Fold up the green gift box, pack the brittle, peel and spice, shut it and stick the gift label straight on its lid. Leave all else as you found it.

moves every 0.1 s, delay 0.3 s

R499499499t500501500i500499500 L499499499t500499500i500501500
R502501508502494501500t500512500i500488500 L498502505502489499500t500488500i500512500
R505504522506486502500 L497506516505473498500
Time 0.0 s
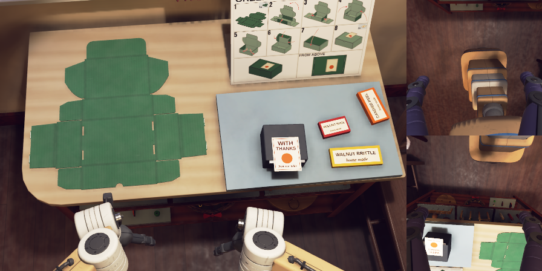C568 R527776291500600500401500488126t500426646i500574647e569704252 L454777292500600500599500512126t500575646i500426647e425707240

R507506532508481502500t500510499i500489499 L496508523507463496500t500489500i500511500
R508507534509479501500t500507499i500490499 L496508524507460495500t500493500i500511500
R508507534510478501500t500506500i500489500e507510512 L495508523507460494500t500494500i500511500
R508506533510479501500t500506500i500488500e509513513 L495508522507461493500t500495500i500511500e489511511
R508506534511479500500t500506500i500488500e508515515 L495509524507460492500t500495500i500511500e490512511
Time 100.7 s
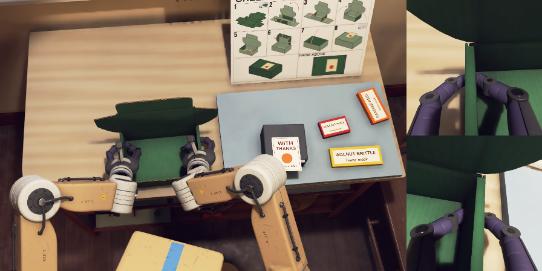C568 R500841380504564576597478514004t500482645i500502645e533755323 L444840374492563577599500510003t500508645i500488646e411758313

R501502499500500500500
hold
hold
Rt500511496i500484491 L501502498501500500500t500490495i500517492
Rt500501500i500498500 Lt500499500i500502500
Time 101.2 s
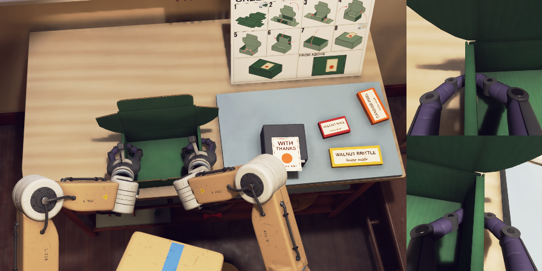C568 R501842379504566575597479513004t500482645i500502645e533756324 L445842375492563577600500510003t500508645i500488646e412760314

Rt500498500i500502500 Lt500502500i500498500
Rt500496500i500504500 Lt500504500i500496500
Rt500491500i500514500 L500501499t500511500i500491500
Rt500486500i500523500 Lt500517500i500485500
Rt500490500i500519501 Lt500513500i500491500
Rt500498500 Li500496500
Rt500503501
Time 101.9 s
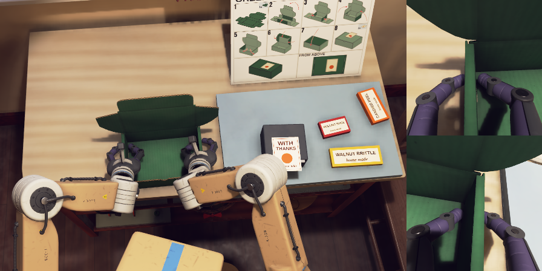C568 R501843379504566575597479513020t500474646i500510646e533756324 L445842374492564576600500510018t500516645i500481646e412760314

Lt500500501
Rt500503500
hold
R500500499
R500497499t500502500 L500498499
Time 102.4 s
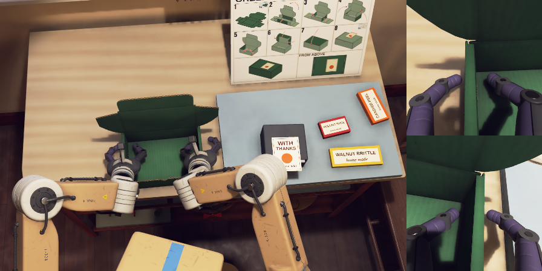C568 R501842379504566575597479513038t500471646i500525646e533756324 L445842374492564577600500510035t500526646i500475646e412760314

R500491497501500503500t500502500 L501492496500500500500
R499482492499502509500t500502500 L501483490498500500500
R498474486496503513500 L501473484494500500500
R498468482493503513500 L501466479490500499500
R499463479490502510500 L502462476487500499500
R501460475486501504500 L502461476486500499500
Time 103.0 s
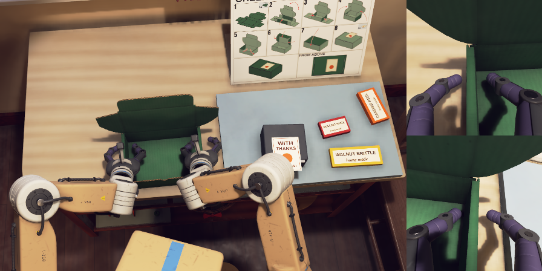C568 R500838377500568574598487512035t500474646i500525646e537753323 L445837372493566575600500510035t500526646i500475646e411757313

R502465477487500500500 L502468480488500499500e492479482
R500481488493500500500 L501484490e498488490
L500495497
R500499500499500500500
R500499499
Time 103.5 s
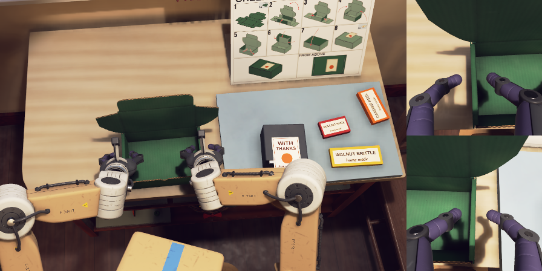C568 R501820366494580560599500510035t500474646i500525646e552741316 L446820361494580560600500509035t500526646i500475646e404744303

hold
hold
R511496500494511506500t500495500i500505500 L492495489498502496500
R522493501487522512500t500483500i500517500 L484491479496504491500
R526492501485525513500t500480500i500521500e523503501 L482489476495505490500
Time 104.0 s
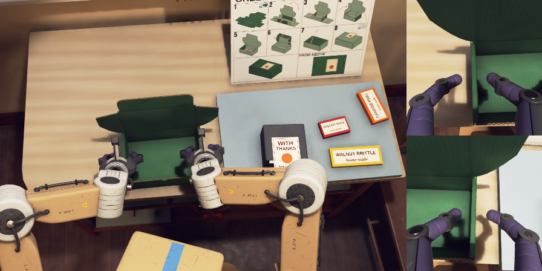C568 R500820366494581559599500510035t500474646i500525646e552740315 L446820360494581559600500510035t500526646i500475646e404742302

R528493501485526512500e520504500 L482489475495505490500
R529493501485527511500t500493500e516505501 L482489475495505490500
R529493501485528510500e511505502 L481490475495505490500
R530493502485529508500e504500499 L481490475495505490500
R529495502485529506500e498499500 L482490475495505491500
